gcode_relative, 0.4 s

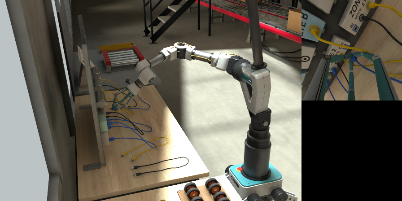R 868 -261 97, 79 -1 -61, -61 0 -79, 8, tips 0 -6 198, 12 5 200, -12 5 199. Base. Camera 1006 1560 986, -18 -88 -43, -97 23 -7

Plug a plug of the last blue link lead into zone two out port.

G91 G1 X17.7 Y-0.1 Z-1.7 A0.2 B-0.4 C0.0 S0.0
